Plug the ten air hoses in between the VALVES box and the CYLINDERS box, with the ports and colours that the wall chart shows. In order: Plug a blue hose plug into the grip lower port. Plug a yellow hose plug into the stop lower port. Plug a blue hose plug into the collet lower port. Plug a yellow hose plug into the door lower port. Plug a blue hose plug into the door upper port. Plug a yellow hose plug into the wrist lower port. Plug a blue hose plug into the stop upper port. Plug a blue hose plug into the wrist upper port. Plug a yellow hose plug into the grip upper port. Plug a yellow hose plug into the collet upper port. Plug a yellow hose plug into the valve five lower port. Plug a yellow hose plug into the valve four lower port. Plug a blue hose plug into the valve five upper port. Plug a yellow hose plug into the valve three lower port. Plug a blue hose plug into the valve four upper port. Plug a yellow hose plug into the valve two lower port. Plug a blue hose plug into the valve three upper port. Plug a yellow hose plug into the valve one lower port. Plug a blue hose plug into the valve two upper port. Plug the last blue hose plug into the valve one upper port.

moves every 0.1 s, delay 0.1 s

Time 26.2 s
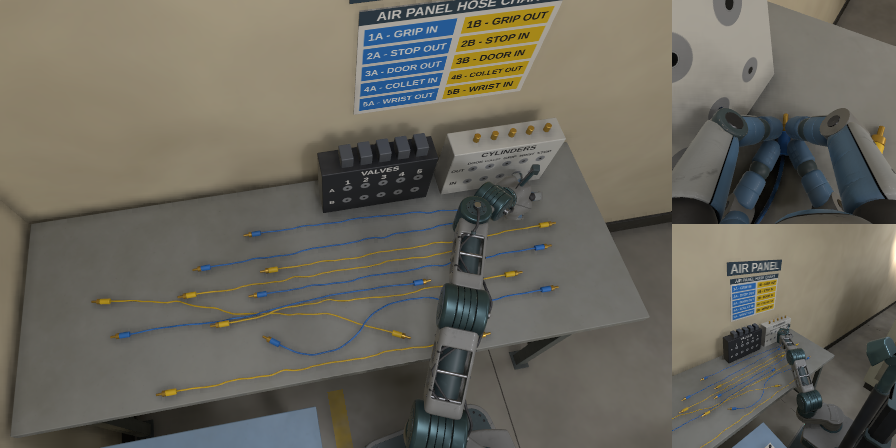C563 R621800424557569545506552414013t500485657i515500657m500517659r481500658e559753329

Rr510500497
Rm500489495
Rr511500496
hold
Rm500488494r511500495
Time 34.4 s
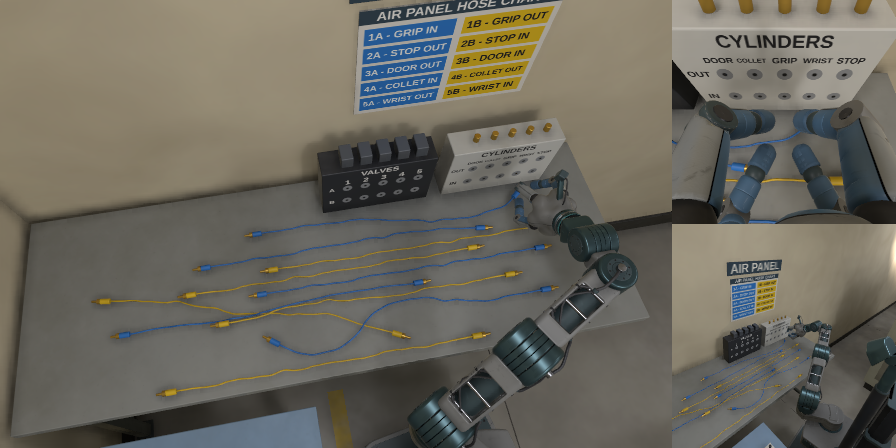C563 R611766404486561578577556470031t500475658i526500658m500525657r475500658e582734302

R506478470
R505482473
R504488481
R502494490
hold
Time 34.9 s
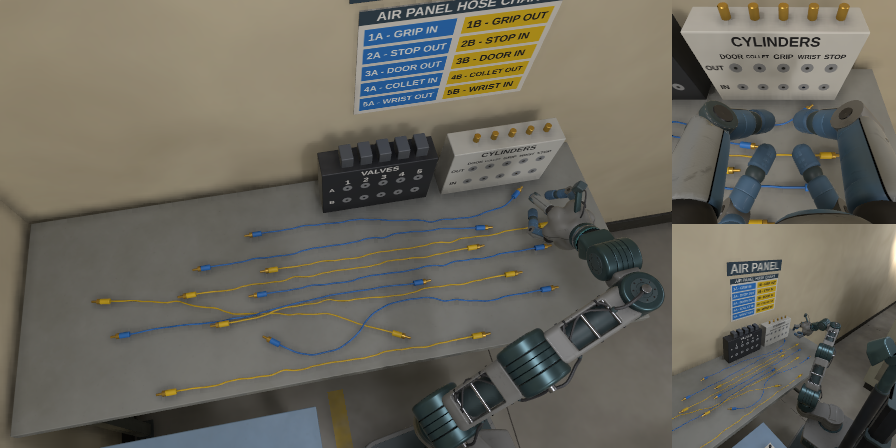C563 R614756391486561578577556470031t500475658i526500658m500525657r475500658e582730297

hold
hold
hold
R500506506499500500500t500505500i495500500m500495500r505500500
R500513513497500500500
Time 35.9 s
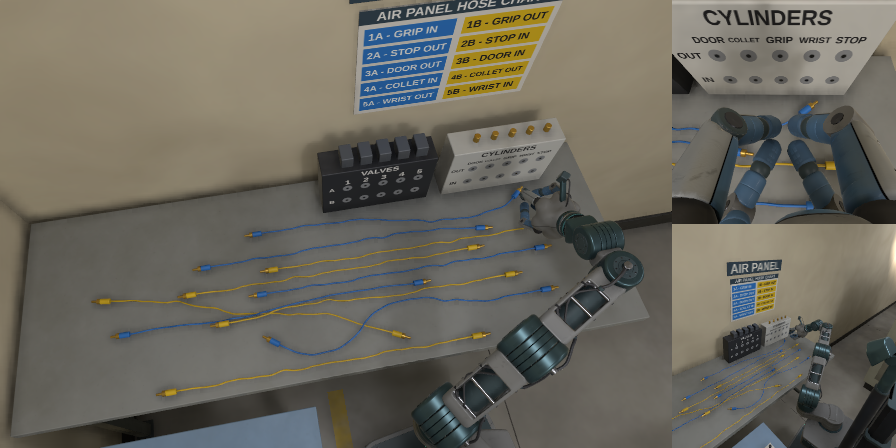C563 R613775406486570571578551465013t500485658i517500658m500517657r484500658e585738308

R497542531494501498500t500506500i495500500m500495500r506500500
R497539528495501499500t500506500i494500500m500495500r506500500
R497534524496500499500t500506500i494500500m500495500r506500500
R498526518497500499500t500505499i494500500m500495500r507500499
R498518512i493500499m500494499r506500498
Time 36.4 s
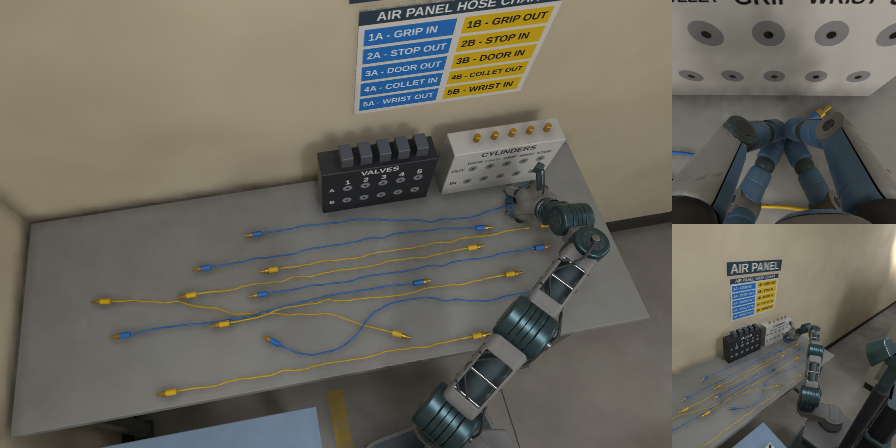C563 R612794420487576564579547460003t500490660i512500659m500512659r488500660e587746319

R499509506t500506497i495500497m500496498r507500497
R499502502500501499500t500508496i492500495m500493496r510500495
R499500500
R500500500500500500500i491500496r510500495
Rt500507496i492500496
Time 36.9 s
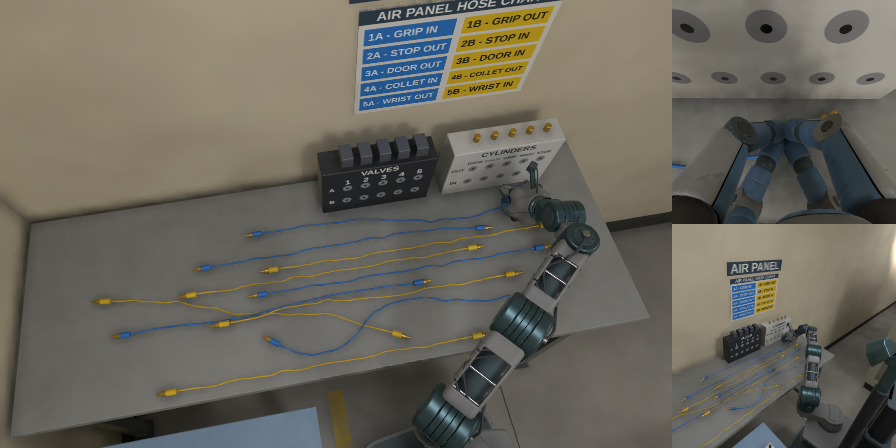C563 R611797421488576563579546460001t500491659i512500659m500511658r489500660e586747320

Rt500506496r509500495
R500503499
R501508499t500506497i493500496
R502510499
R501508499t500506497r508500496
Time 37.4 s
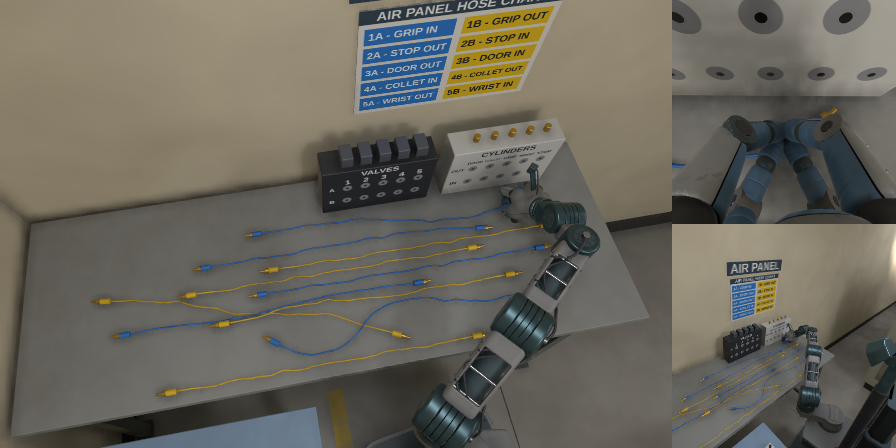C563 R612799421488576563579546460002t500490659i512500658m500511658r489500659e586748320

R501504497e499504498
R500502495t500517490i477500486m500478487r524500485
R501501492t500528481i463500471m500464472r539500469
R502501489t500533475i456500461m500457462r546500459
R502499487
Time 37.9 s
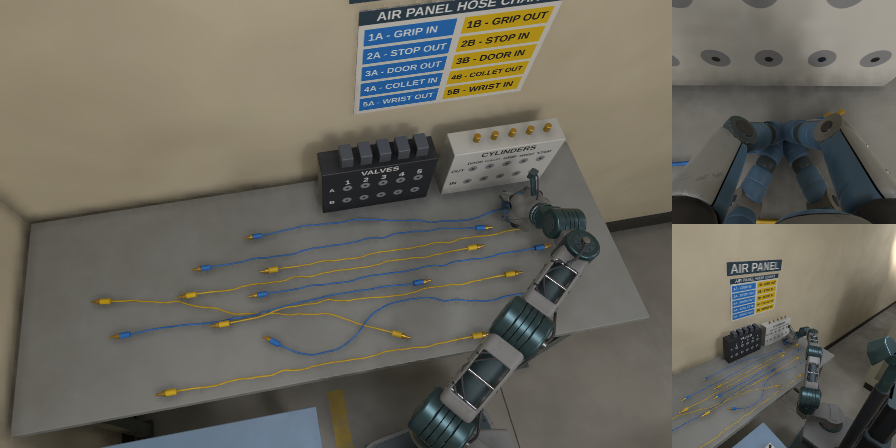C563 R612801418488576564579546460000t500492658i510500657m500508657r491500658e585748318

R502499487t500532476i457500462m500459463
R502497490m500459464
R502492495499501500500r546500460
R501484498t500529479i461500467m500463468r541500465
R500476500t500511490i480500484m500482485r521500483
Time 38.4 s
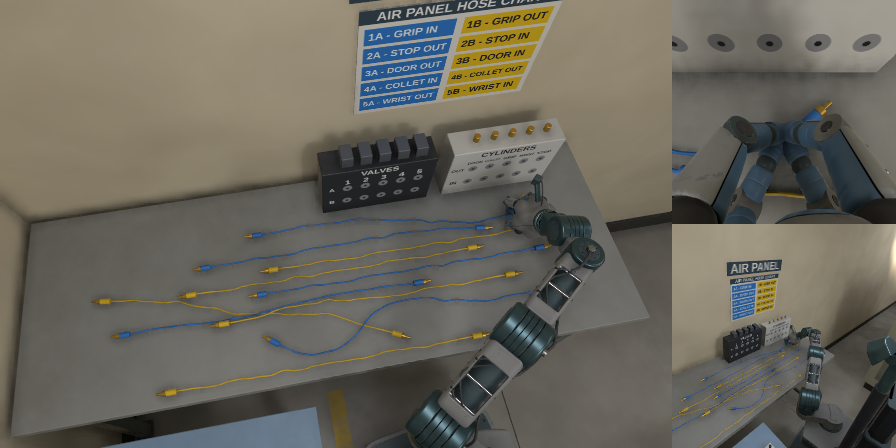C563 R613797413489577563579546459000t500492658i510500657m500508657r491500658e585745315

R500477500t500489499i507500498m500508498r493500497
Rt500482500i517500500m500518501r483500499
R500497500t500483502m500517502
Rt500489501
R500500500i505500501m500505501
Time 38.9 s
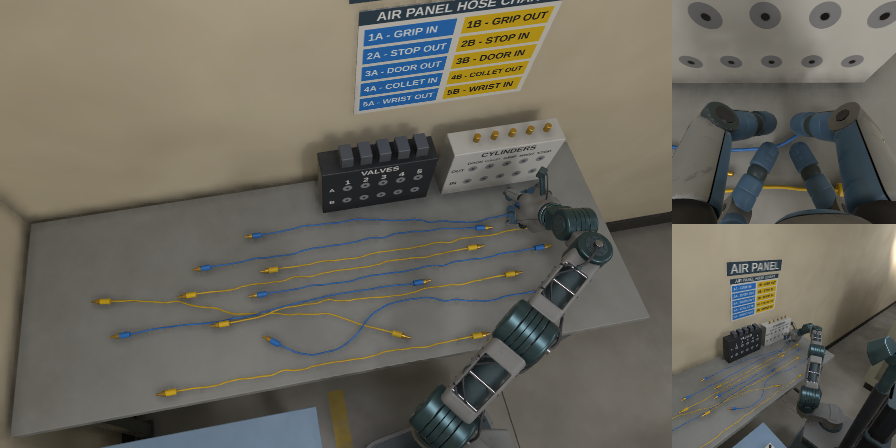C563 R613791413488577563579546459031t500474658i525500657m500525657r475500657e585743315

R500500500
R501495499501505500500
R502490498502511500500t500501500i499500500m500499500r501500500e484498488
R502485500503518500500
R505484505503523499500
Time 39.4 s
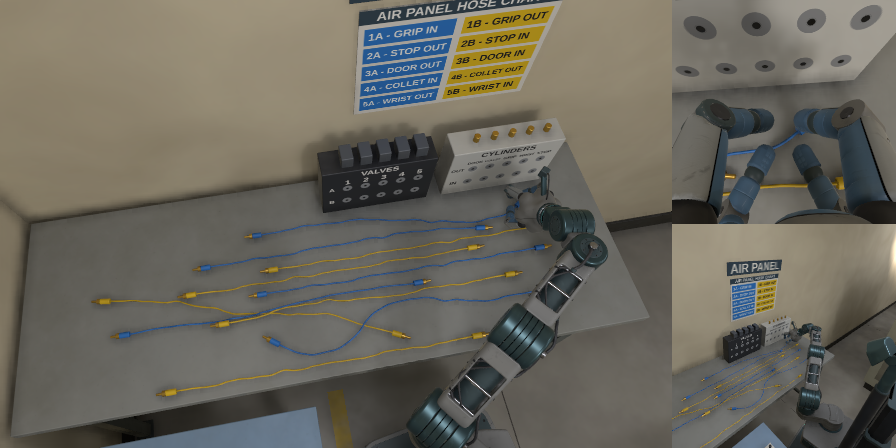C563 R614788413498575566572547449032t500474657i526500657m500526658r474500657e580742312

R506485508503526499500
R506489511503527499500
R507494514504528498500
R506499515504527497500
R504506512503525497500
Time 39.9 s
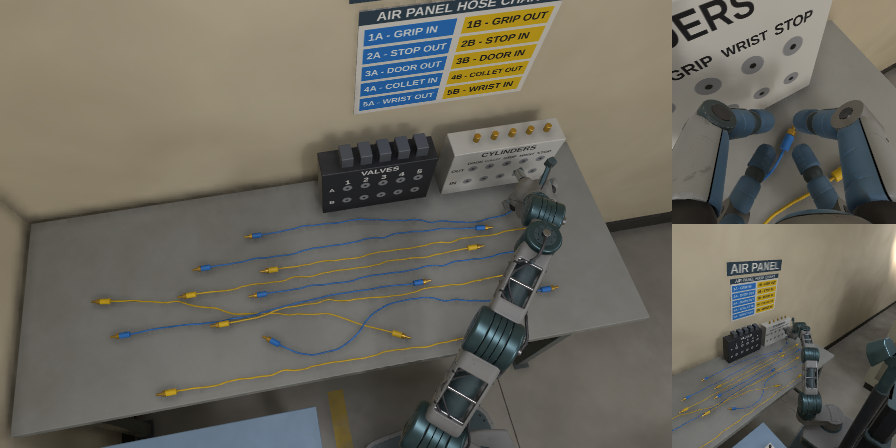C563 R619783419530571564542551424032t500474657i525500657m500525658r475500657e567742313

R503511509502522498500
R501513505502517498500
R500511503501512498500
R499506501501506498500
hold
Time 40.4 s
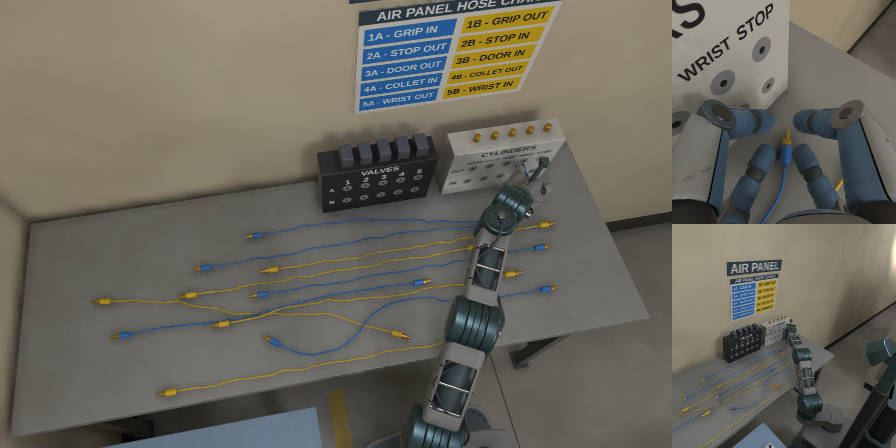C563 R620788422548568556522552417032t500474657i525500657m500525658r475500657e560747320

R501500499500501500500
hold
hold
R500508499500504499500e496508505
R500517498500508499500
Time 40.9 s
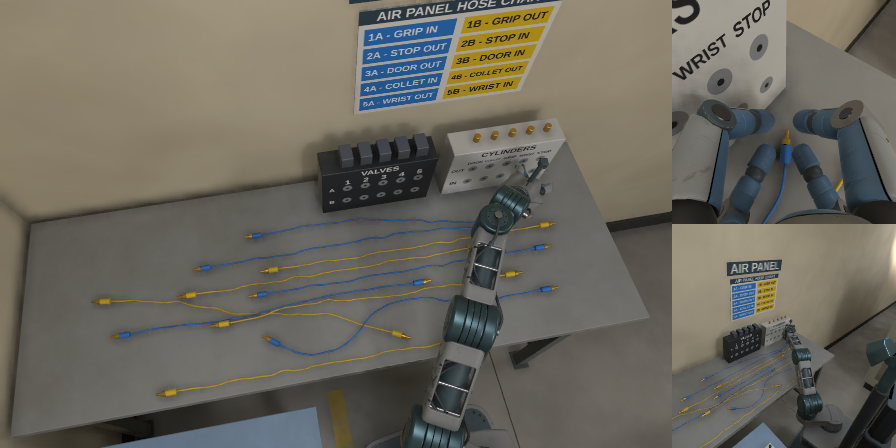C563 R620789421549568554520552417032t500474657i525500657m500525658r475500657e560748321

R499523499499506500500
R500521499
R500516499500501500500
R499511499
R500507500
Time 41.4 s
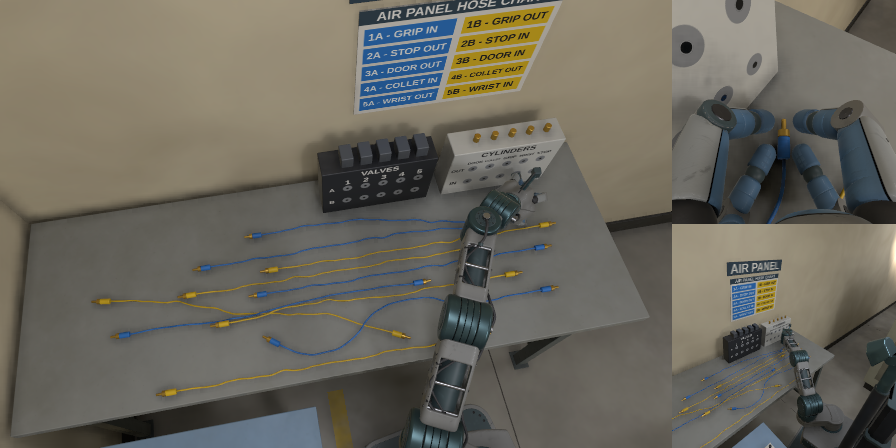C563 R620799420553568551515552416032t500474657i525500657m500525658r475500657e559751322

R501504500
R500503500
R500503500
Rm500501500
hold
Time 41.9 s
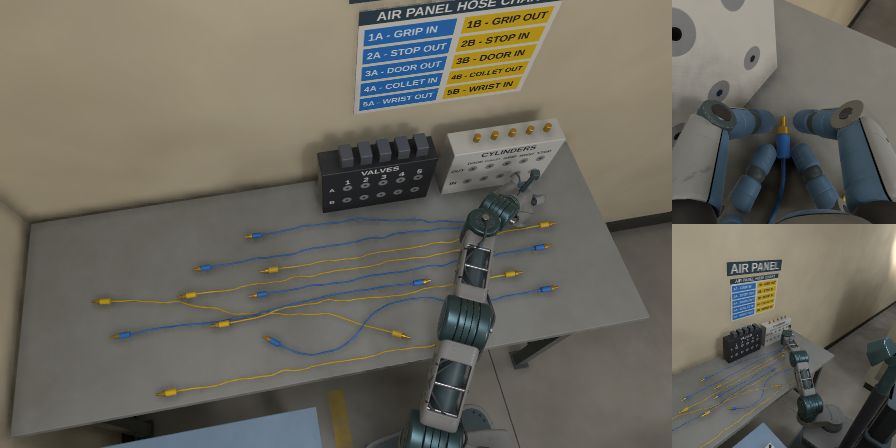C563 R620800421553568551515552416031t500474657i525500657m500524657r476500657e559752322

Rr498500501
Rm500503501
hold
R500503500r497500501
R500505500
Rm500504501
Rr496500501
Rr496500502
Rm500505502r495500502
hold
Rt500504500i495500500m500499502r501500502
R500505500m500498501r502500501
Rt500504500m500497501r503500501
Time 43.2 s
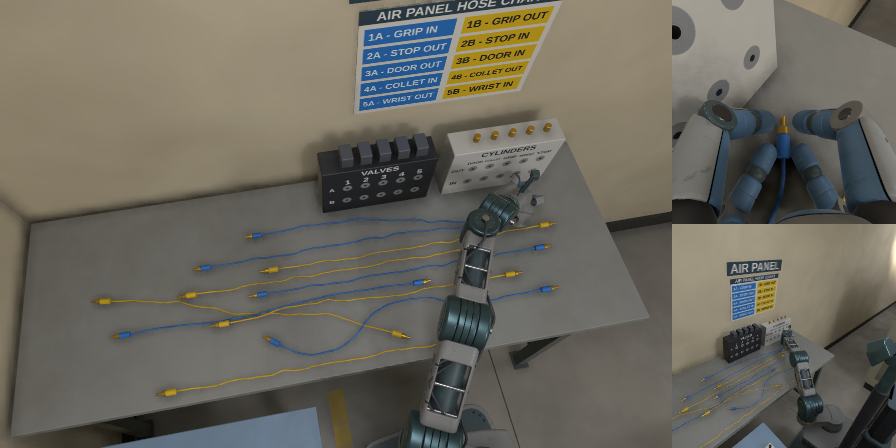C563 R620800420553568551515552416025t500477657i522500657m500522657r478500657e558752322

Rt500504500i495500500
Rt500504500i495500500m500502500r498500500
Rt500504500i495500500m500502500r498500500
Rt500504500i495500500
Rt500504500i495500500m500502501
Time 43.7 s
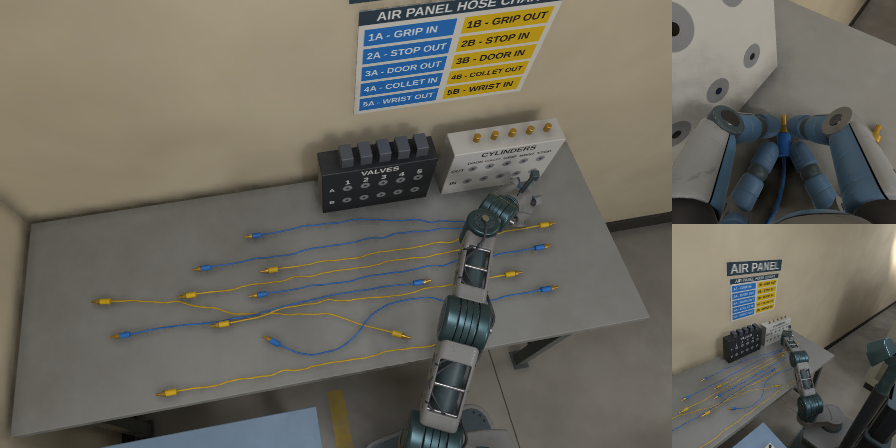C563 R620800421553568551515552416019t500483657i516500657m500521656r479500656e559752322

Rt500504500i495500500
Rt500504500i495500500
Rt500504500i495500500
Rt500505500i495500500
Rt500505500i495500500
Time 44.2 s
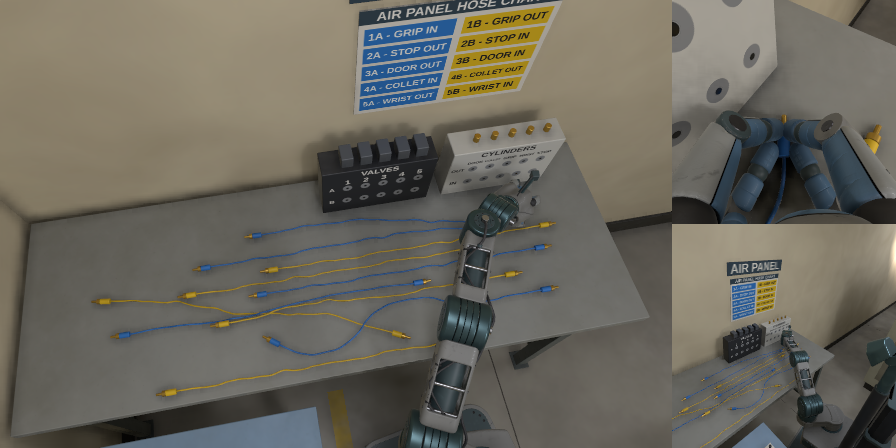C563 R620800421553568551515552416014t500488658i510500658m500521656r479500656e559752322

Rt500506500i495500499
Rt500503498i496500497m500500501r500500501
Rt500504497i493500496m500497499r503500499
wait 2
Rt500503498
hold
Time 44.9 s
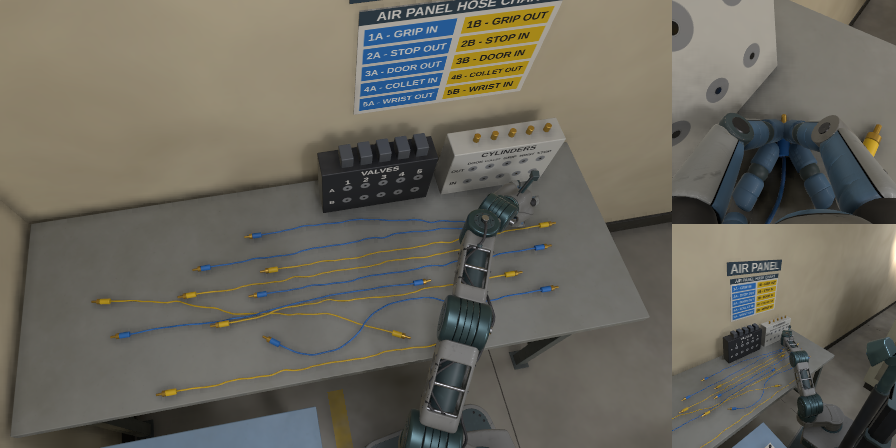C563 R620801420553568551515552416012t500489657i509500658m500520656r480500656e559752322

hold
Rt500503498i495500496
hold
Ri495500497
hold
Rt500502498
hold
Ri495500497
Rt500502499
hold
Ri496500498
Rt500502499
hold
hold
Ri496500498
Rt500501499
hold
Ri497500498
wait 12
Rt500501499
hold
Ri497500498
hold
hold
hold
hold
hold
hold
Rt500498501i501500500m500498500r502500500
Rt500494501i507500501
Rt500492501i511500501m500497501r503500501
Ri509500501
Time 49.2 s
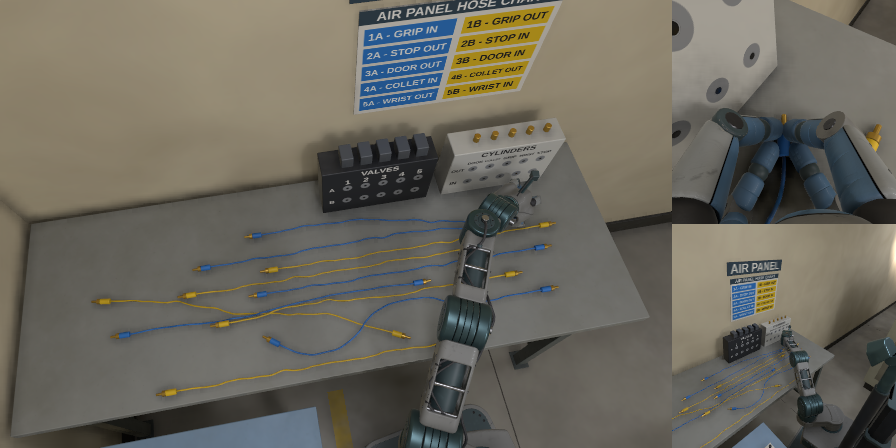C563 R620800420553568551515552416018t500483657i515500657m500520657r480500657e559752322

Rt500497501i505500501
Rt500501500i501500500m500496500r504500500
Ri499500500
R501503501
Rt500501500m500495499r505500499
Rt500501500
Ri499500500m500494498r506500498
Rt500501500
Rm500494497r506500497
Ri499500500m500493497r507500497
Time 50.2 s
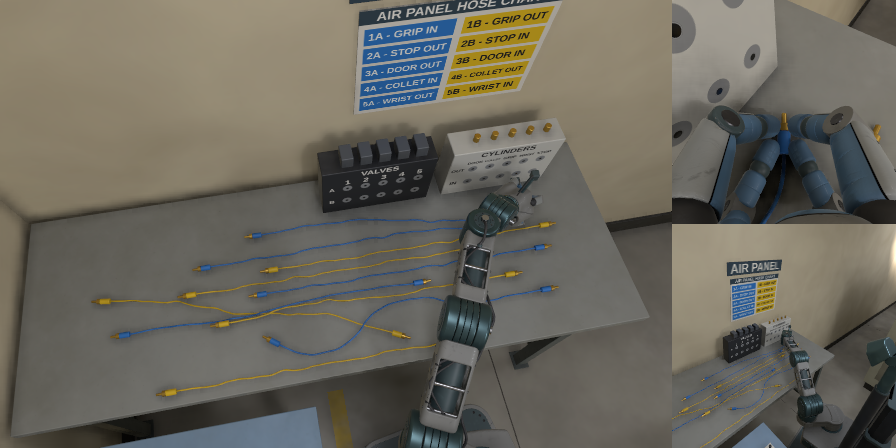C563 R620800421553568551515552416017t500483657i517500658m500519658r481500658e558752322

Rt500501500
Rm500493496r507500496
Rm500492496r508500496
hold
hold
Rm500491496r509500496
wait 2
R500503500m500490496
Rr510500495
Rm500490495
Rm500489495
Rr511500495
hold
Rm500489495
hold
R500502500m500488495r512500495
R500499500
R500496500m500488494
R500491500m500487494r513500494
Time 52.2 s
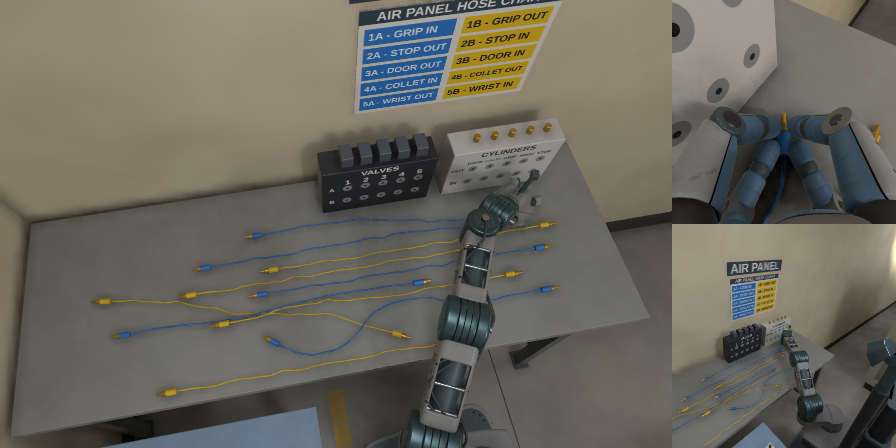C563 R620800420553568551515552416016t500483657i517500658m500519658r481500658e559752322

R500488500500498500500
R500488500500494500500
R499488498500489500500r514500493
R497486496500482500500m500486493
R493485494500476500500
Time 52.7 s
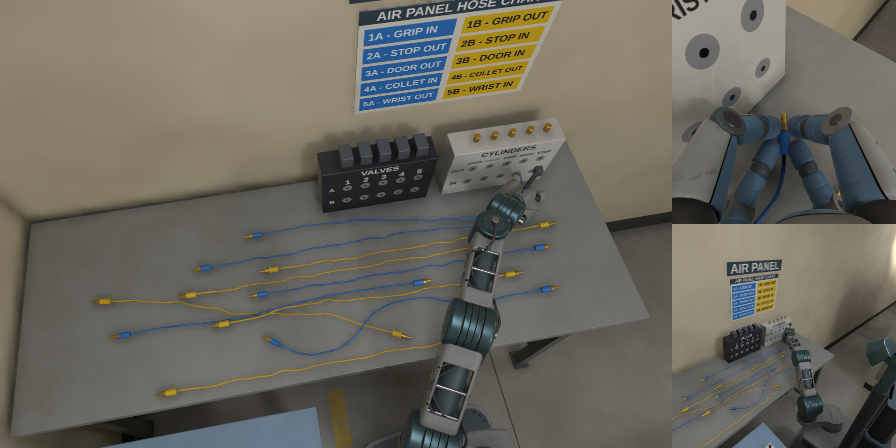C563 R619793420544568558528551419016t500483657i517500658m500518658r481500658e561747317

R490486493500472500500r515500493
R487488494500469501500
R485491497500467501500m500485493e528498492
R486494502500468501500
R487498508500472501500r515500492
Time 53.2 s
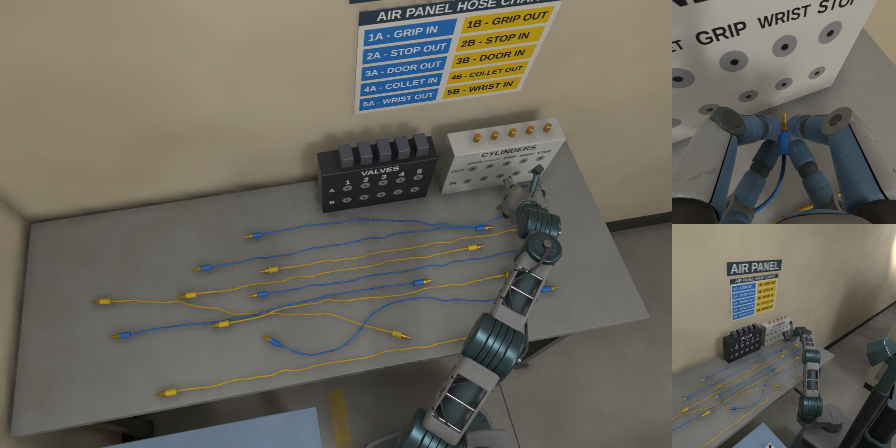C563 R611788419508568573566551445016t500483657i517500658m500518658r482500658e572744309

R492499511500477501500m500485492r516500492
R495501511500482501500
R498501509500488501500m500484492
R499501505500494501500
Rr517500492
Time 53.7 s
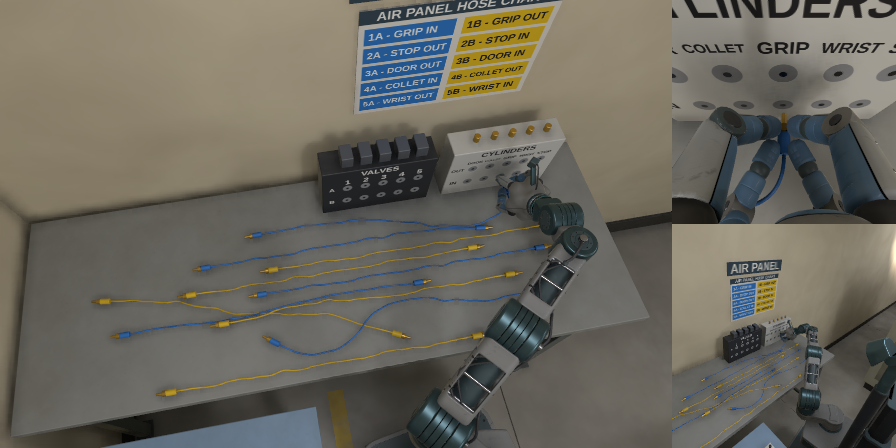C563 R608788423488569572578551464016t500483657i517500658m500518658r482500658e583747317

Rm500484492
Rr517500491
Rm500483491
R500501501500499501500
R500502503501498501500r517500491
R501502504
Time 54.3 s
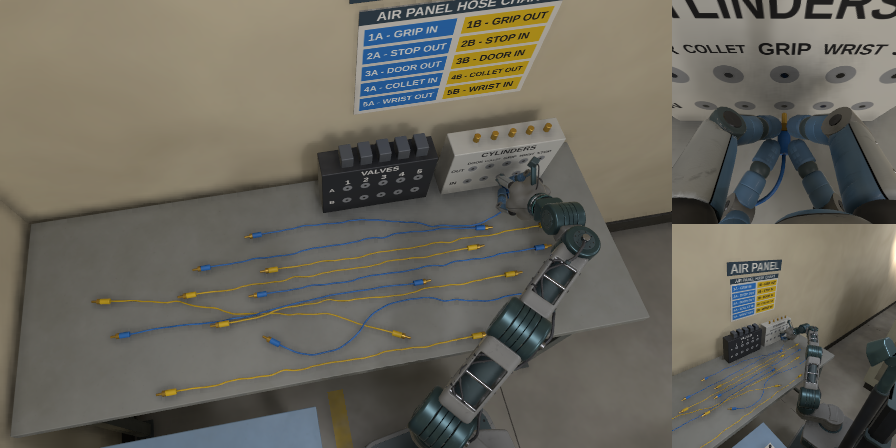C563 R608788424486568572578552466016t500483657i517500658m500518658r482500658e584747318

R500501504500499500500r518500491
R499500505m500482491
R499500505
R499500505r518500490
R499500506
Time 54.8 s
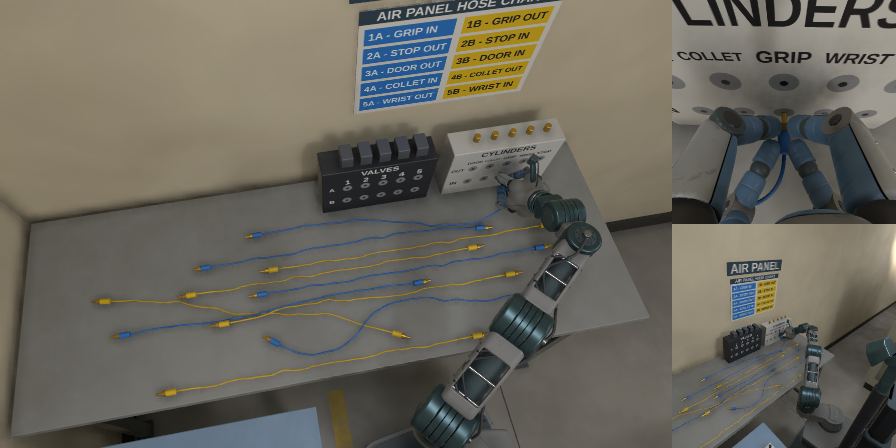C563 R607788426485568572579552467016t500483657i517500658m500518658r482500658e586748320

R499500504
Rm500481490r519500490
R499499502
hold
hold
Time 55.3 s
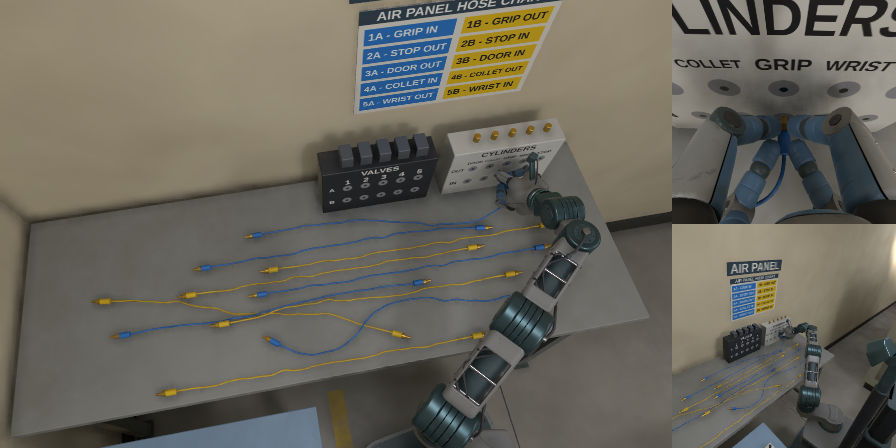C563 R607788427485568572579552467016t500483657i517500658m500518658r482500658e586748321

hold
Rm500480490
hold
R499500503r520500489
R499500505m500480489
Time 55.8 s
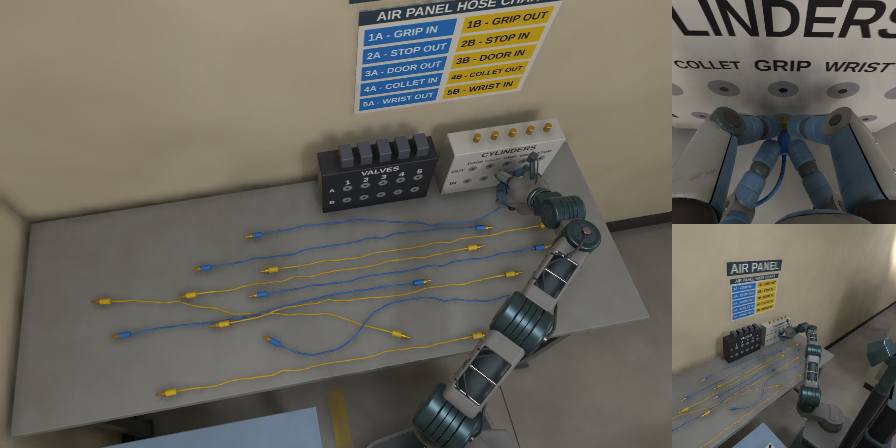C563 R607788427485568572579552467016t500483657i517500658m500518658r482500658e586748321

R498500506
R498500505501500500500
R498500505
R498501506m500479489r521500489
hold
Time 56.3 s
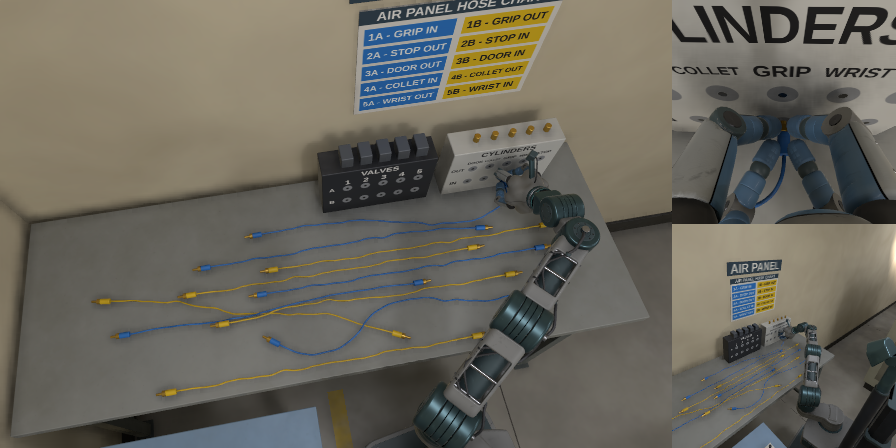C563 R607788428485568572579552466015t500483657i517500658m500518658r482500658e586748322

R498500506502500500500
R498500506
R498501507
hold
R498501507m500480489r522500488
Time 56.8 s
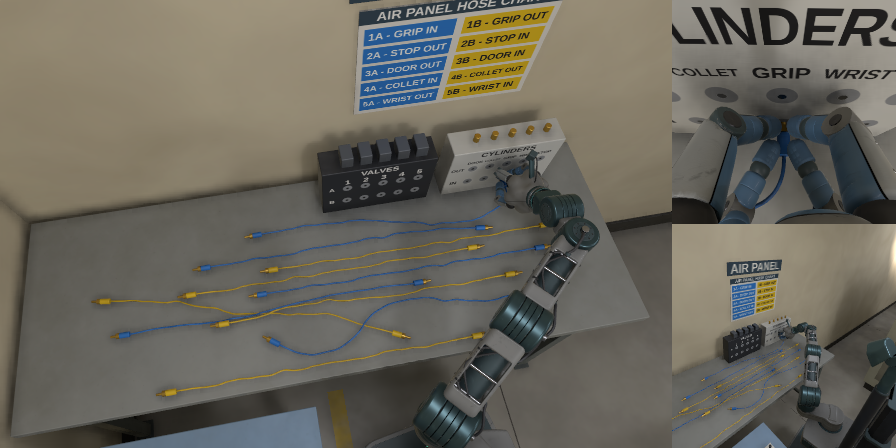C563 R607788429485568572579552467012t500483657i516500657m500514656r485500657e586748322

Rm500483490
R498502506502499501500r519500489
Rm500484491r519500490
hold
Ri502500501r518500491
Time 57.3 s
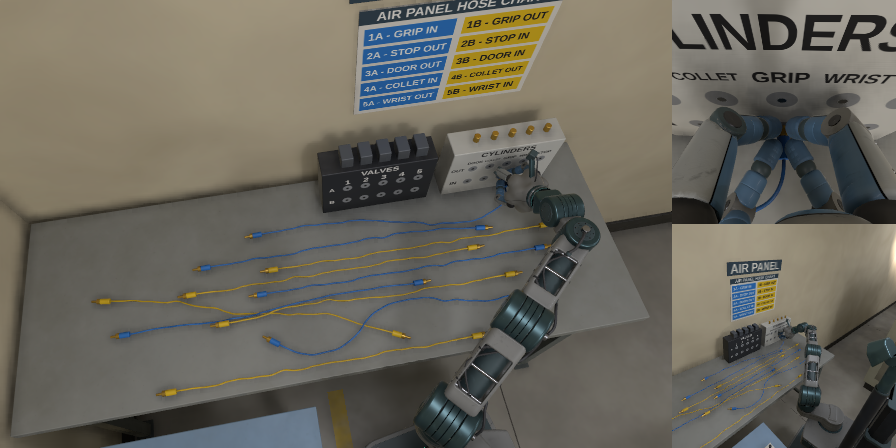C563 R607788430485567573578553468012t500484657i516500657m500515656r485500657e587749322

Rt500499501m500485492
Ri503500501
R498502506m500486492r517500491
Rt500498501
R498502507i504500501m500486493
Rm500487493
R498502508r516500491
Rt500497501i504500502m500488494r516500492
R497502508
Ri505500502r515500492
Rm500489494
Rt500496502i505500503m500489495
Rr515500493
Ri506500503m500490495r514500493
R498502506504500500500t500492502i509500503m500493496r511500494
R498502503509500501500t500491502i510500503m500494496r510500494e494505490
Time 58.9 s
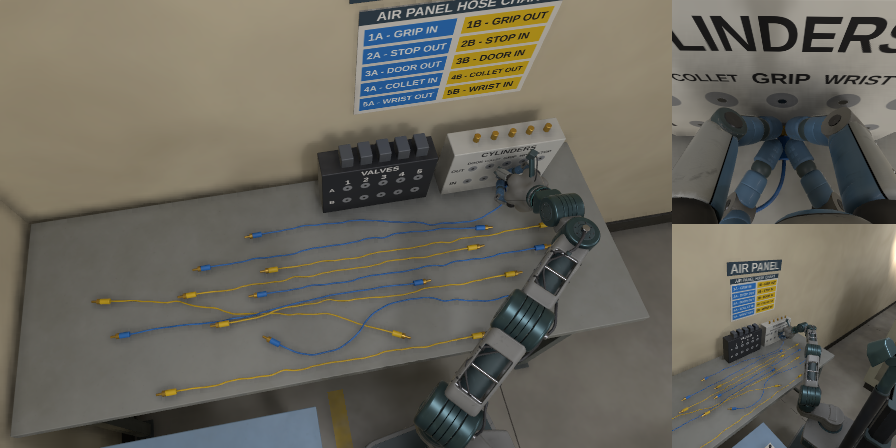C563 R607788430484567573578553468011t500484657i515500657m500515657r485500657e586749322

R499502500514500503500t500482502i520500503m500504497r501500495
R499502499516500503500t500482501i521500502m500506497r499500495
R500501500513500502500t500482501i521500502m500508498r496500496
R499501501507500501500t500486501i518500502m500509500r495500499
R499500502t500493501i508500501m500506502r493500502
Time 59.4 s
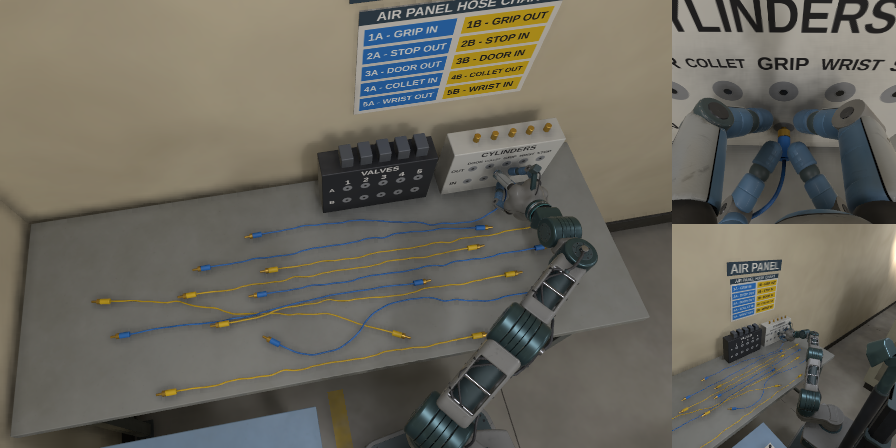C563 R607788429483549585576562480033t500469657i529500657m500521654r483500652e585751315

Rt500504500i495500499m500499501r497500503
Rt500509498i487500497m500493499r502500501
Rt500510498i485500496m500490498r506500499
hold
Rm500496499
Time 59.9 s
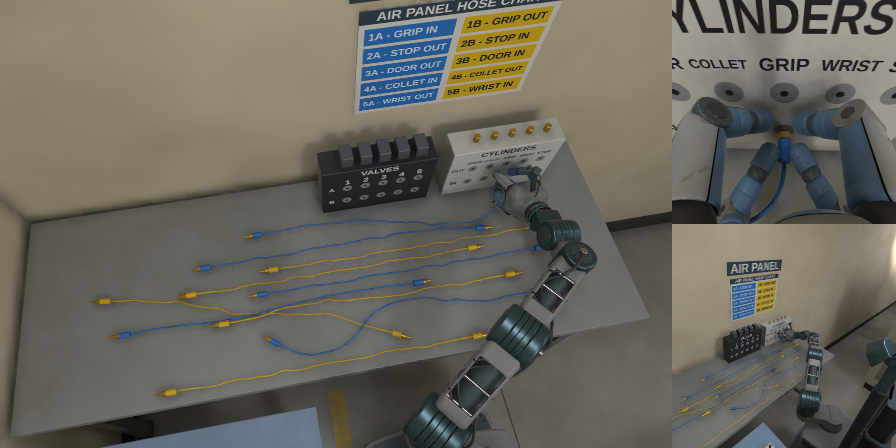C563 R607788429482548586576562481024t500475655i519500654m500518654r482500654e584751315

Rt500496503i510500504m500511504r489500504
Rm500514505r486500505
Ri510500504m500515505r485500505
Rm500506502r494500502
Rm500499500r500500501
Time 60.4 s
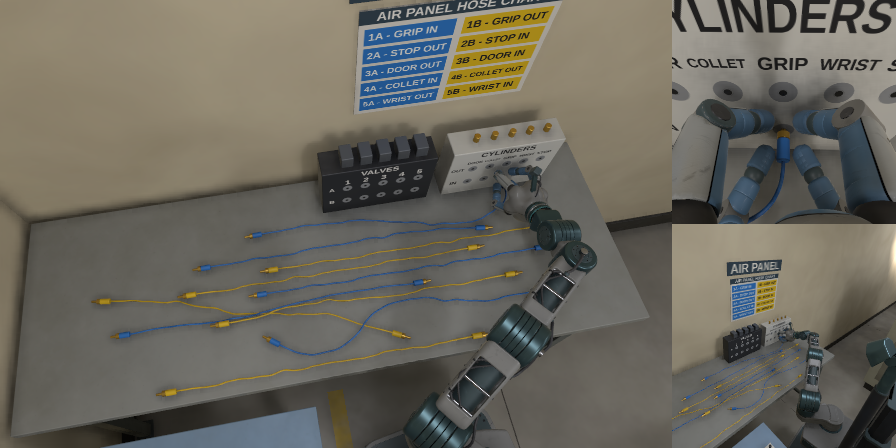C563 R607788429482548586576562480037t500474657i525500657m500530658r470500658e585751315

Rt500498501i503500501m500497499r503500499
R499505499503500501500
R499514495507501502500e498510491
R500516494508502502500t500498500i502500501e497511489
R501508496t500500499e498506493
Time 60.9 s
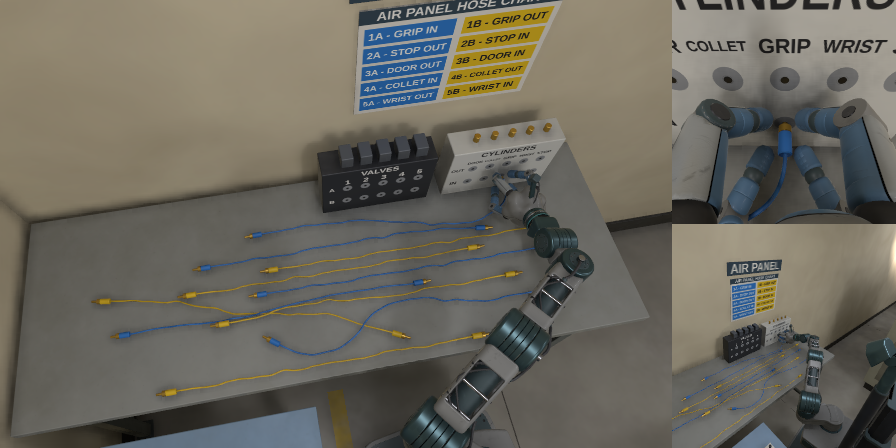C563 R607792427483541589574565484037t500472658i528500657m500528658r472500657e584754312

Ri499500500
Rt500501500i499500500
Rt500504500i494500500m500495500r504500500
hold
Rt500505500i494500500m500495500r504500500
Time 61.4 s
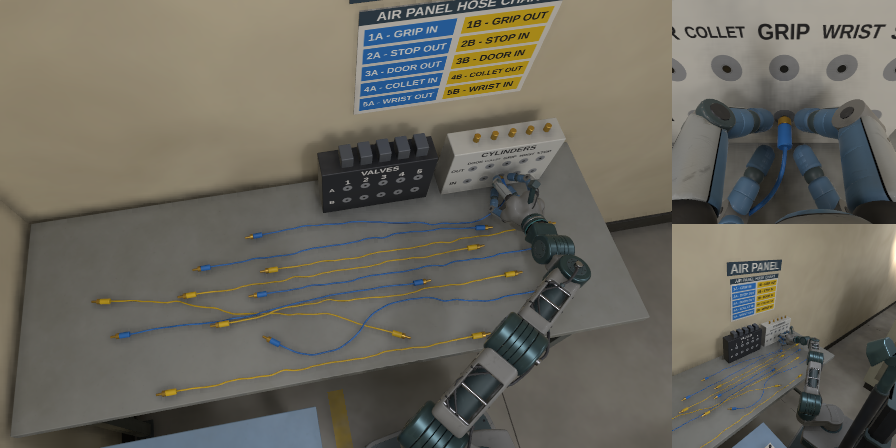C563 R607793427483540590574565485031t500475657i524500658m500525658r475500657e584754312

Rt500504500m500496500r504500500
Rt500503499i494500498m500495498r504500498
Rt500509496i484500493m500485493r515500494
Rt500503499i494500498m500495498r505500498
Rt500508496i487500493m500487494r513500494
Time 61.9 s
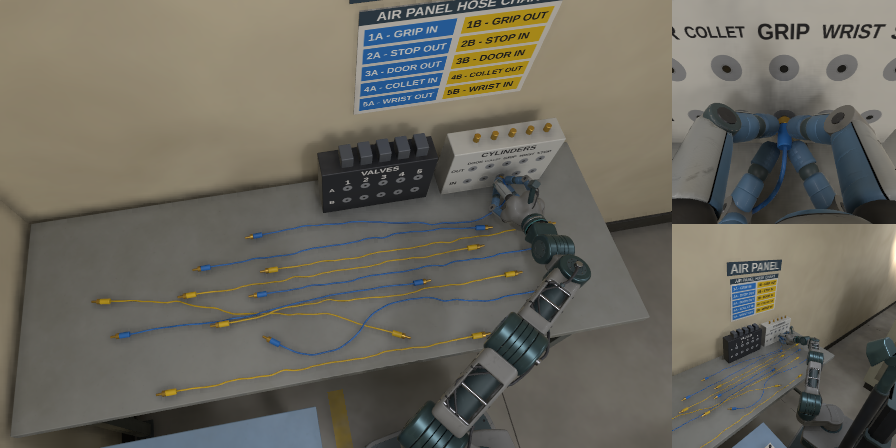C563 R607792427483540590574565485013t500483655i515500655m500515655r483500655e584754312

Rt500510495i483500490m500483491r517500491
Rt500514493i478500486m500478487r522500487
Ri478500486m500479487
Ri478500486m500479487r522500487
Rt500512493i477500485m500478486r522500486
Rt500513493m500477486r523500486
Ri476500484m500477485r523500485
Rt500514492i475500483m500476484r524500484
R500499500
R500498501
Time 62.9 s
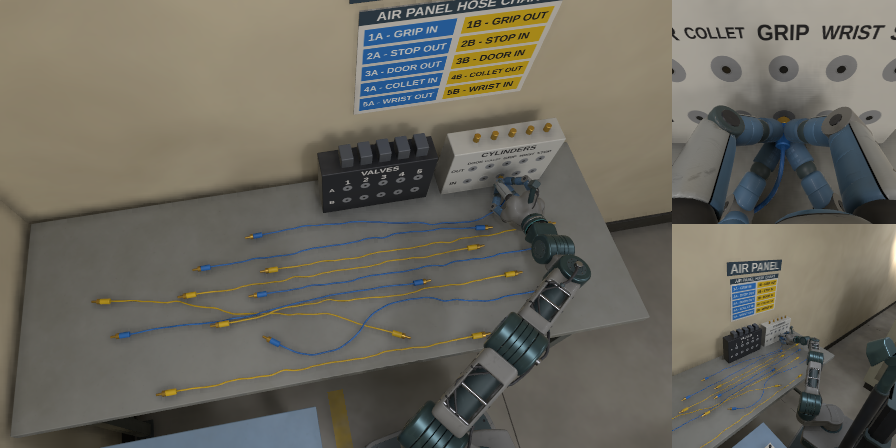C563 R607792427483540590574565485008t500486654i513500654m500513654r485500654e584754312

R500498502
R499498504
R499499506
R498499507
R498499507
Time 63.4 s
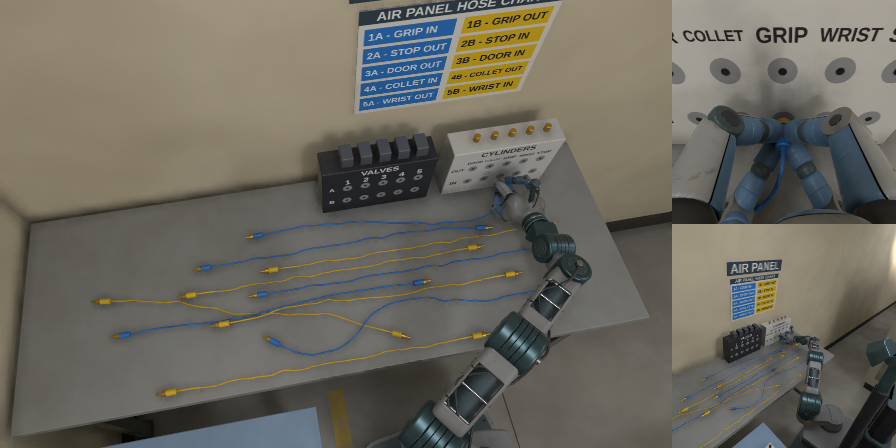C563 R607792428483541590574565484008t500486654i513500654m500513654r485500654e584754313

R497500508
R497500509
hold
R497500508
R497500507
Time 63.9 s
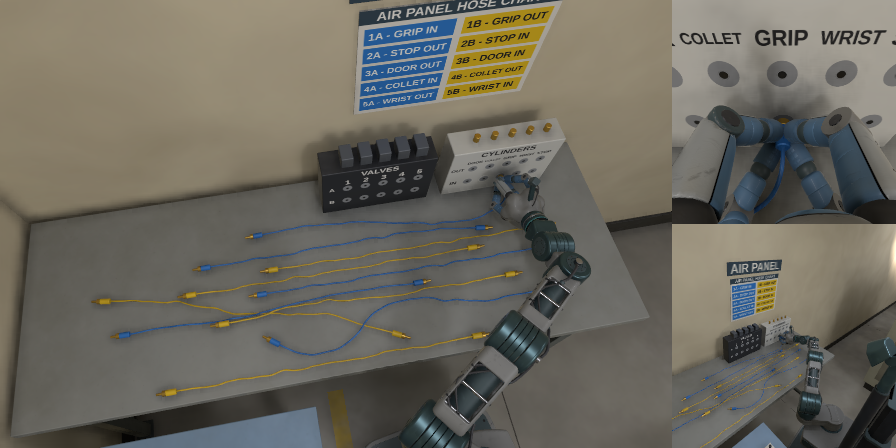C563 R607792429483541590574565484008t500486653i513500654m500513654r485500654e584754313

hold
R497500508
hold
Rt500513493i476500485m500476485r524500485
R497500505t500508496i484500490m500484490r517500490
R499500502t500497501i500500499m500499499r502500499
R499500499t500489504i511500503m500511503r491500503
R500500496t500488504i513500503m500512503r489500503
R501499492t500490503i514500503m500513503r489500503
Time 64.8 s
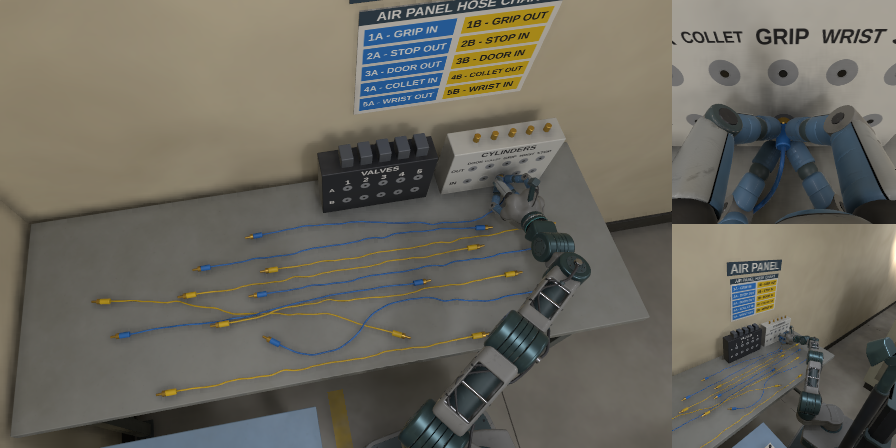C563 R607792428483540590574565485024t500478657i520500656m500521656r479500656e584754313

R503499490t500496501i507500502m500506502r494500502
R502500493i502500501m500502501r498500501
Rt500501500i499500500m500499500
hold
hold
Rr501500500
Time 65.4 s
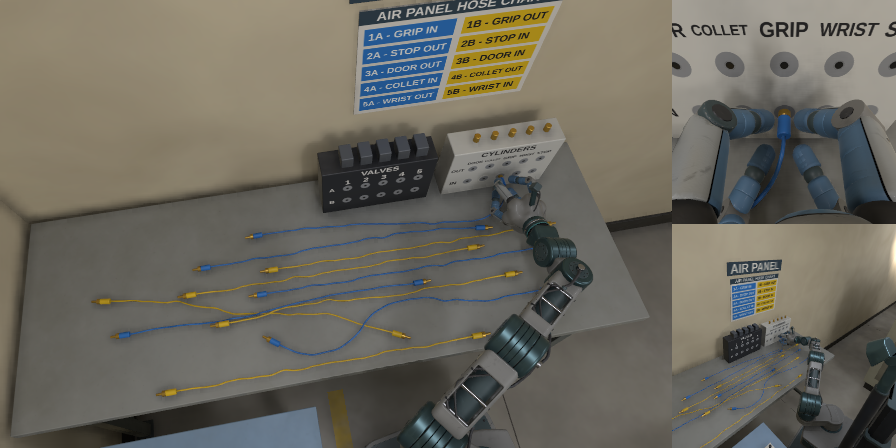C563 R607792425483540590574565485032t500474658i526500658m500526658r474500658e584753311

R501498496499500499500t500498500i501500500m500501500r498500500
R503494488497500499500
R504486481494500499500
R504476478490500498500m500501500
R505473479489505498500
